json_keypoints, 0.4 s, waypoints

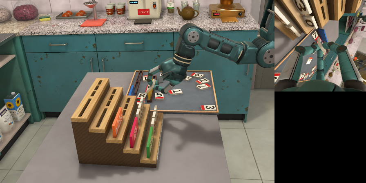R 502 104 146, 70 -25 -67, 41 -62 67, 7, tips 0 -9 151, 14 8 152, -8 5 151. Base. Camera 179 1066 644, 34 -82 -46, -93 -35 -6
{"arm": {"points": [417.3, 134.2, 225.8, 496.0, 112.2, 137.0, 507.0, 95.6, 154.8], "thumb": [0.0, -9.3, 150.8], "index": [13.9, 8.0, 152.3], "middle": [-8.5, 4.9, 150.5]}, "base": [0.0, 0.0, 0.000]}

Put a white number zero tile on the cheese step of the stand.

{"arm": {"points": [440.3, 118.2, 240.4, 532.5, 123.7, 163.2, 544.0, 124.2, 179.5], "thumb": [1.0, -5.0, 148.2], "index": [1.0, -0.4, 145.0], "middle": [-3.5, 6.4, 149.0]}, "base": [0.1, 0.0, 0.000]}
